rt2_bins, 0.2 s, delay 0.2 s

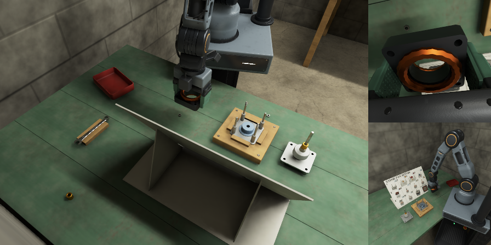R 369 -49 918, 1 0 -100, 41 91 1, 80. Base. Camera 967 16 1465, -66 -10 -74, -16 99 1

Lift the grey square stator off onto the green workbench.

0 121 89 118 128 128 128 65 128 128 128
